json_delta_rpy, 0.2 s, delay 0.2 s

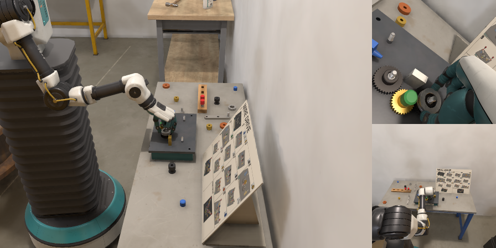R 531 -307 884, 0 0 -100, 99 -14 0, 21, tips 14 22 124, 15 71 125, 6 45 62, -10 43 56, -22 41 51. Base. Camera 506 -1444 1696, 8 82 -57, 100 -9 0

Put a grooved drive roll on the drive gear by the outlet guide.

{"arm": {"grip": 0.21, "thumb": {"thumb_x": -0.9, "thumb_y": -14.3, "thumb_z": 2.9}, "index": {"index_x": -2.6, "index_y": 14.3, "index_z": 2.8}}}
